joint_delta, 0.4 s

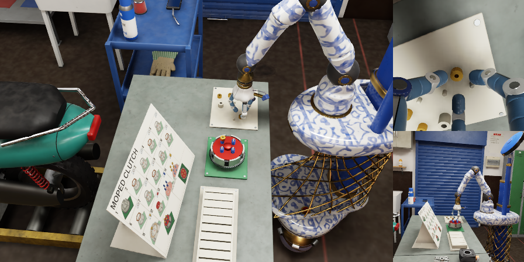R joints 14 25 1 129 -1 26 -38, 397 -80 52, 0 0 -100, 90 43 0, 32, tips 0 -24 146, 21 12 146, -20 12 146. Torso joints 507. Base. Camera 735 972 1212, -9 -64 -76, -99 15 -1

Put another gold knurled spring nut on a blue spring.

R518505515503484493446499t500500500i500500500m500500500 B500500500
